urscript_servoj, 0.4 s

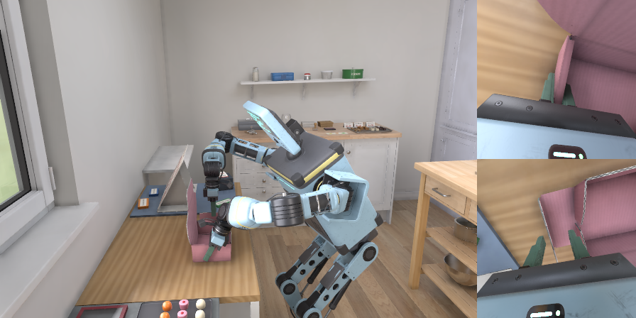R joints 145 39 -110 113 -76 76 -94, 473 -156 888, 2 3 -100, 28 96 4, 46. L joints 136 33 -115 109 -113 57 -110, 574 112 822, 45 -13 -88, -28 -96 0, 9. Torso joints 322. Base. Camera 821 1338 1567, -29 -92 -27, -95 31 -3
servoj([2.5244, 0.6753, -1.9118, 1.9700, -1.3337, 1.3344, -1.6416]) # right
rq_move(148) # right
servoj([2.3685, 0.5674, -2.0043, 1.9032, -1.9760, 0.9923, -1.9253]) # left
rq_move(233) # left
set_torso([0.322])
set_base([0.000, 0.000, 0.0000])

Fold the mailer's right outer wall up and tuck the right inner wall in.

servoj([2.4680, 0.8030, -1.8494, 2.0376, -1.3684, 1.1322, -1.6752]) # right
rq_move(140) # right
servoj([2.3521, 0.5675, -2.0126, 1.9024, -2.0071, 0.9779, -1.9102]) # left
rq_move(236) # left
set_base([0.000, 0.000, -0.0001])
